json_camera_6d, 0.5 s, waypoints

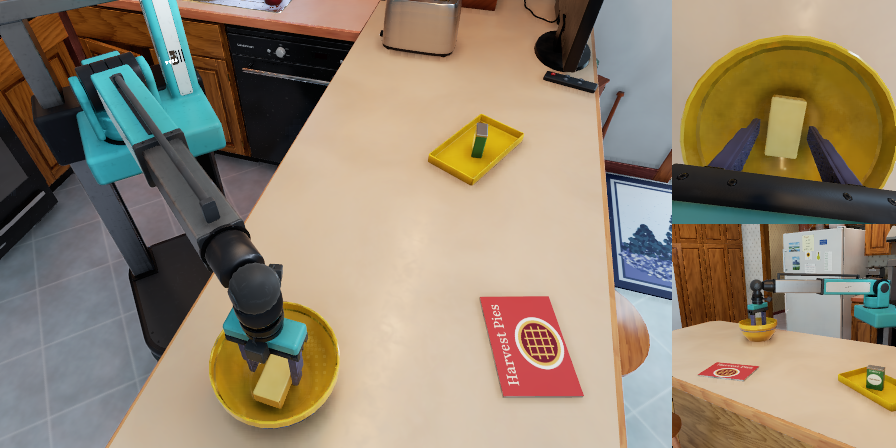R -113 271 868, 1 67 74, 95 22 -22, 75. Camera 877, -2 -67 -74
{"arm": {"position": [-0.113, 0.271, 0.868], "rotation": [0.312, -0.709, 0.632, 0.950, 0.223, -0.218], "gripper": 0.075}}

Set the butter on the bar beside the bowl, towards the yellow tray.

{"arm": {"position": [-0.112, 0.287, 0.885], "rotation": [0.312, -0.708, 0.633, 0.950, 0.222, -0.220], "gripper": 0.075}}
